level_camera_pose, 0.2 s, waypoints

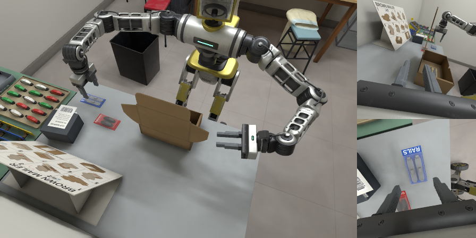R -387 739 658, 0 100 0, 35 0 94, 72. L 160 651 357, -97 19 17, 17 -1 99, 30. Base. Camera 1630, 2 83 56, 100 -2 0
R403685415500600500535500594072 L540663339403519517517499599030 B500500500

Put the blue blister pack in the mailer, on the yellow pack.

R398692416500600499536500593072
